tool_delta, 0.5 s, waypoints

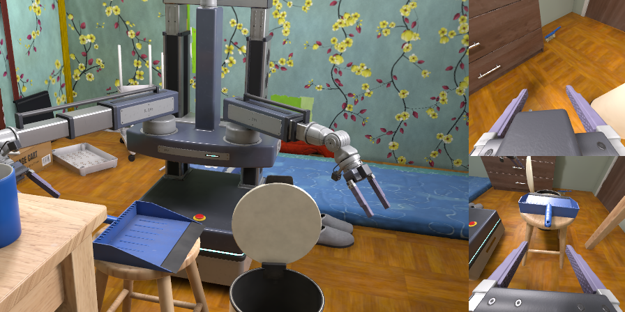R -497 573 1137, 81 55 -20, -23 -1 -97, 80. L 451 608 1227, 48 70 -54, -75 0 -66, 80. Camera 1094, 1 35 94, 100 -4 0

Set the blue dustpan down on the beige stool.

done
